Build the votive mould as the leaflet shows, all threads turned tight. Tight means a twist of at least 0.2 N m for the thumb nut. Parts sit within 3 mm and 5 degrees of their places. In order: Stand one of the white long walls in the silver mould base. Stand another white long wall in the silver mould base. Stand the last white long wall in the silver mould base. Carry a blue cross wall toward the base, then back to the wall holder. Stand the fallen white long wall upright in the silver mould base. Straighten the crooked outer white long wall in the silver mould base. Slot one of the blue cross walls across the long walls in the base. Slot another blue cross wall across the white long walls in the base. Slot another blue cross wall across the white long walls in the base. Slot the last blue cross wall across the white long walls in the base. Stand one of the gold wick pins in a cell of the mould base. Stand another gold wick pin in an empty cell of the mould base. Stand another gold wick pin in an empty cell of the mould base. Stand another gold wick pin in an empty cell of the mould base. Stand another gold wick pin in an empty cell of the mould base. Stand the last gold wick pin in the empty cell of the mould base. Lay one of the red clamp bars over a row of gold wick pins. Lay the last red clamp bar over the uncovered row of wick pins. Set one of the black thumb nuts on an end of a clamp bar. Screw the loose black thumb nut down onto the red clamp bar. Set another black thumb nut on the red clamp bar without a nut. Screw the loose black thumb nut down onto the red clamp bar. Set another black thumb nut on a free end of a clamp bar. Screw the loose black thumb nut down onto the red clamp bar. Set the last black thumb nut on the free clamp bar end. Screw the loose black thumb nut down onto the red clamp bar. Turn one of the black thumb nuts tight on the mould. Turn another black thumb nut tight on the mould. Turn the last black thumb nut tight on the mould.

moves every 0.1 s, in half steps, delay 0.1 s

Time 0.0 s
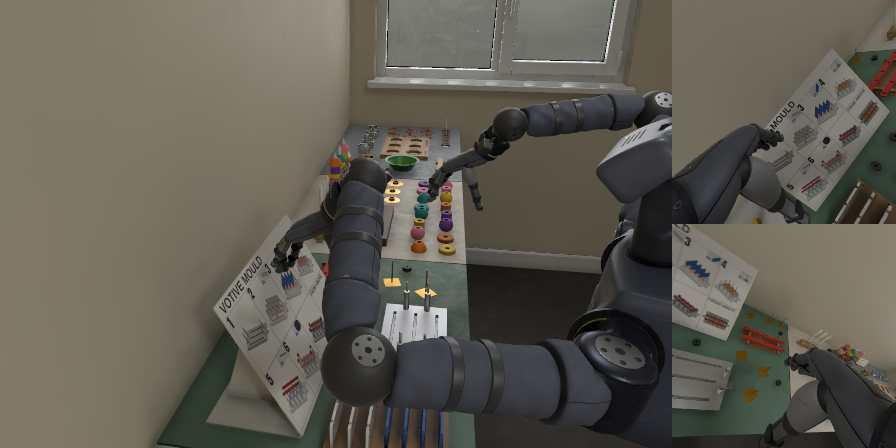C524 R569629574500600500415500552096t515488623i521606624m504606625r487607622l472604602e670574562 L489625482500600500585500447096t515512623i521394624m504394625r487393622l472396602e505610396

hold
Rm500498500
Ri498500500m500481499r500489501l500498501
Ri496500500m500456485r500458494l502476507
Ri495500500m502445462r502437467l506446496
Rm502459456r503449447l507439468
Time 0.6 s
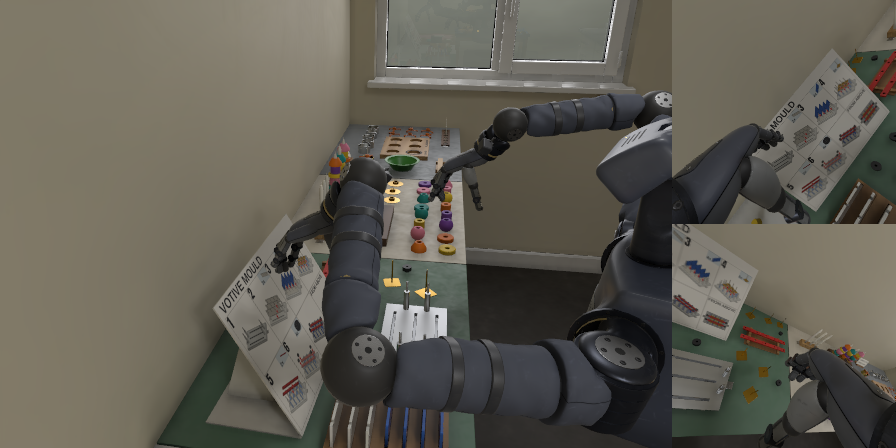C524 R569629574500600500415500552080t515488623i517606624m504561609r488562613l474577609e670574562 L489625482500600500585500447096t515512623i521394624m504394625r487393622l472396602e505610396

Ri498500500m502482469r502477457l505461455
Rl501489465
Rm500499494l500500486
Rt500501500i500499500m500500495r500501495l500501493
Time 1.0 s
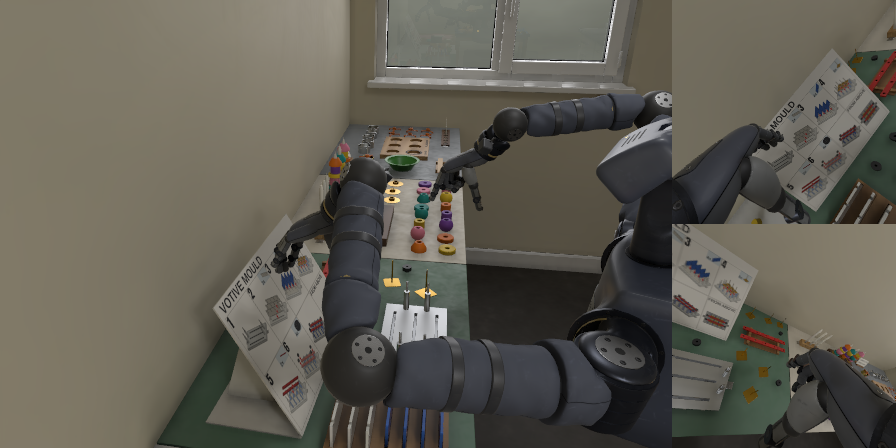C524 R569629573500600500415500552071t515488623i516605624m506543578r490539571l478538563e670574562 L489625482500600500585500447096t515512623i521394624m504394625r487393622l472396602e505610396

Rt500509501i500491501 L499500490
R500498500t500513501i500489501 L498502477
Rt500515501i500485501 L497506452
Rt500513500i500486500 L493508423
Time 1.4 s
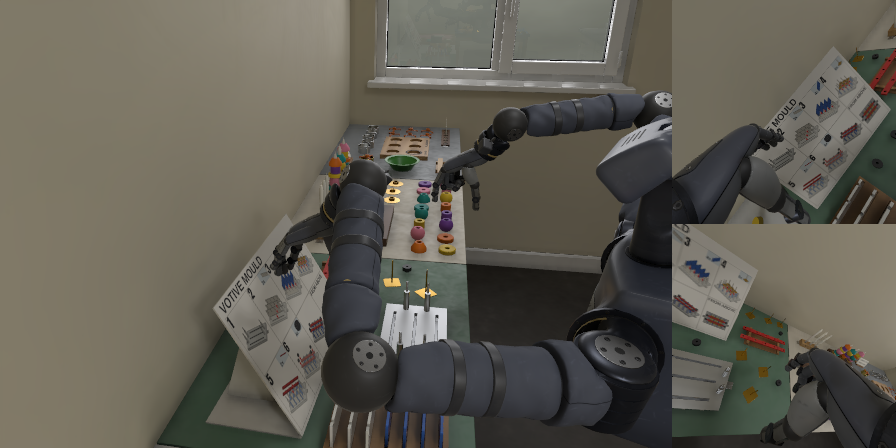C524 R569628574500600500415500552053t515501624i516593625m506543574r490540566l478539559e670574562 L489625477500600500585500447096t515512623i521394624m504394625r487393622l472396602e506612391

R500498497t500513500i500487500 L492510400
Rt500514500i500488500 L491510390
Rt500513500i500488500 L491512388
Rt500510500i500488500 L491510388
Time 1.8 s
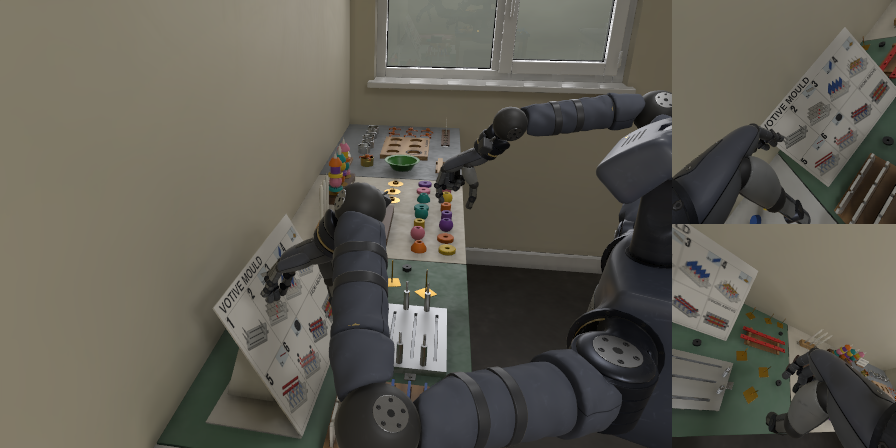C524 R569628573500600500415500552028t515517624i516576625m506543574r490540566l478539559e670574562 L486628455500600500585500447096t515512623i521394624m504394625r487393622l472396602e512617370

Rt500509500i500488500 L491510388
Rt500509500i500489500 L491510388
Rt500510500i499495500 L491512390
Rt500504500i500496500 L492510398
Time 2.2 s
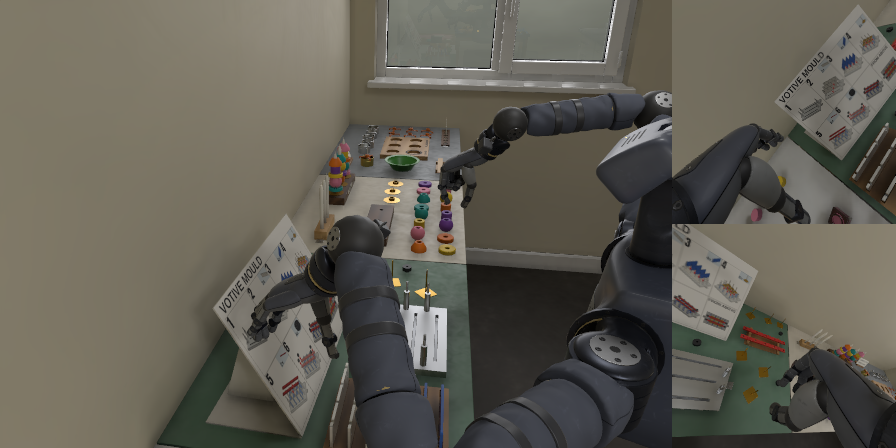C524 R569628573500600500415500552010t515528625i516563625m506543574r490540566l478539559e670574562 L484630431500600500585500447096t515512623i521394624m504394625r487393622l472396602e525621350

Rt500504500 L492508419
Rt500504499i501494499 L495506446
Rt501513496i502486495m500500498r500500497l501501498 L497504473
Rt500501500i500501500m500500501r501500500l501500500 L499500490
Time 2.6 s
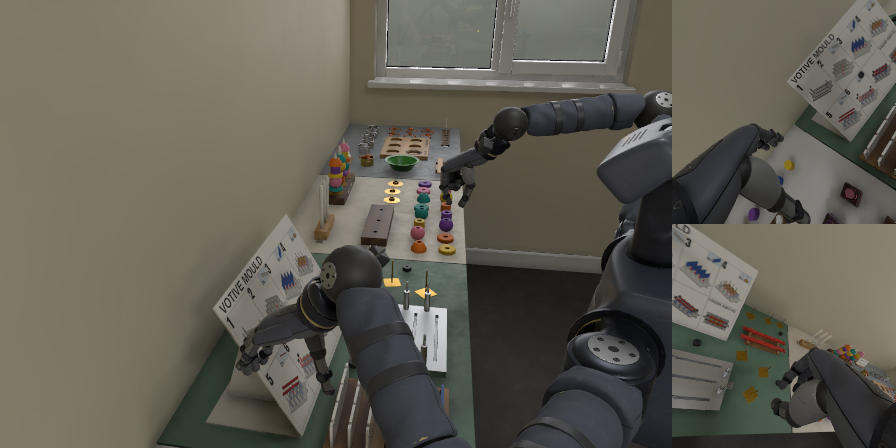C524 R569628573500600500415500552000t515535623i516556624m506543573r490540566l478539559e670574562 L483631418500600500585500447096t515512623i521394624m504394625r487393622l472396602e534622342

Rm500500501r500500501
Rt499494502
Ri499503501
R501500501
R504500504499502501500
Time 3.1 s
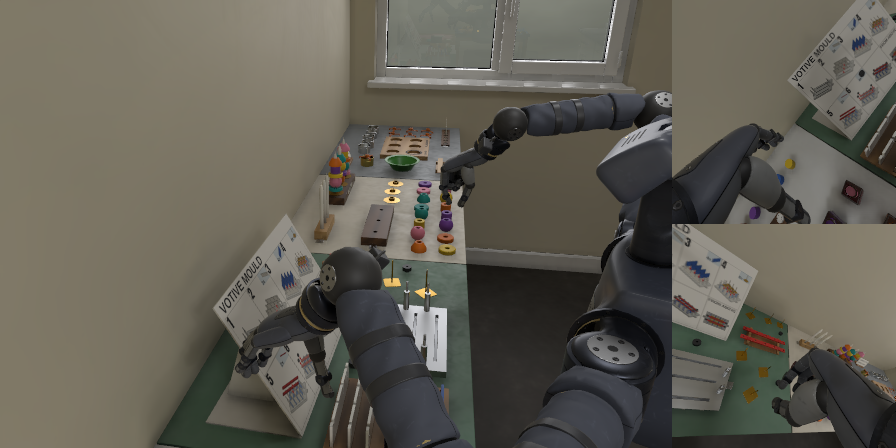C524 R569628573500600500415500552005t515532624i516562626m506543574r490540566l479539559e671574562 L483631418500600500585500447096t515512623i521394624m504394625r487393622l472396602e534622342

R506498510497502503500
R510498515497504505500
R514500519495506507500
R517502525493508507500
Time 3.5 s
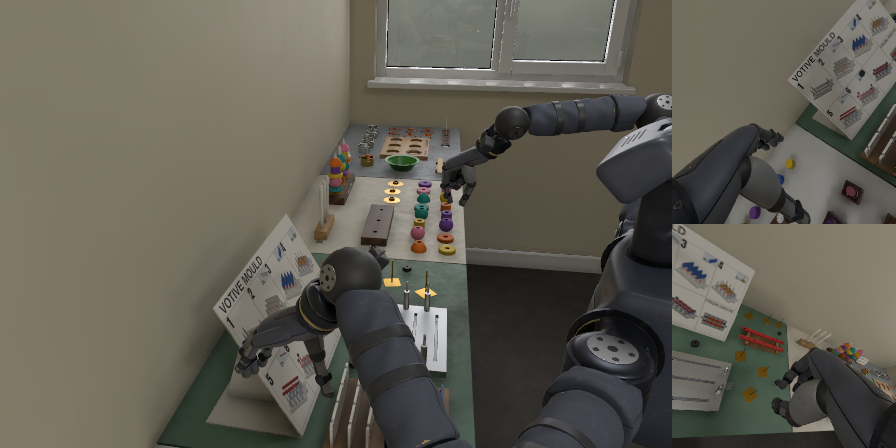C524 R570628576497600498416498554005t515532624i515562626m506543574r490540566l479539559e674577563 L483631418500600500585500447096t515512623i521394624m504394625r487393622l472396602e534622342

R521502530491508508500
R524508533490510509500
R524512533487510512500
R524516533485510513500
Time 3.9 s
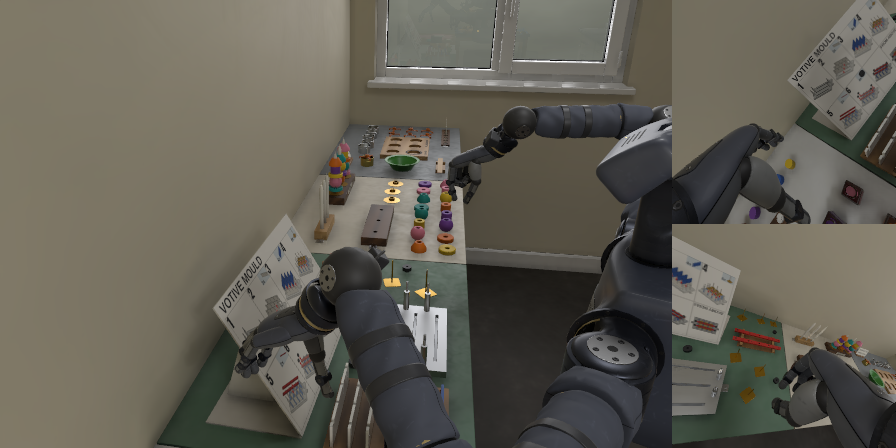C524 R575629582490599491420497560005t515532624i515562626m506543574r490540566l479539559e681587566 L483631418500600500585500447096t515512623i521394624m504394625r487393622l472396602e534622342

R519522531484510515500
R515528526481508514500
R509536522479508513500
R500542518478506514500e509594522
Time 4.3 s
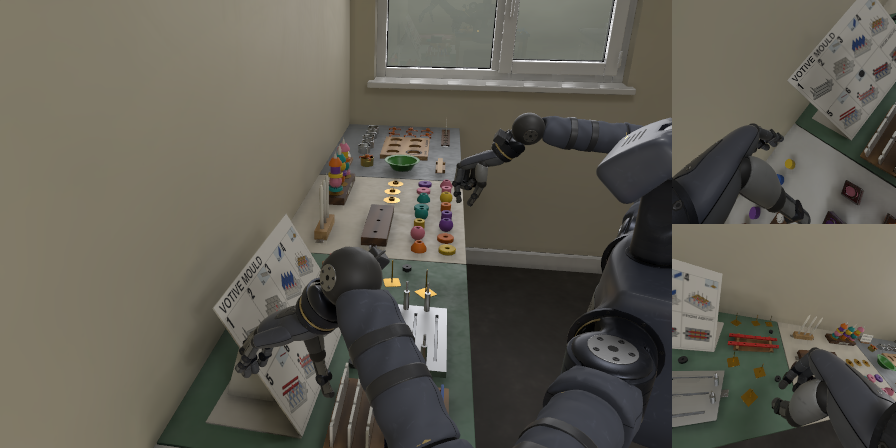C524 R578634587478595479424497565005t515532624i515562626m506543574r490540566l479539559e687603570 L483631418500600500585500447096t515512623i521394624m504394625r487393622l472396602e534622342

R491548511475506514500e499604523
R477554502472504514500e484606525
R462556491471502512500e469604522
R446556478471500510500e452602521
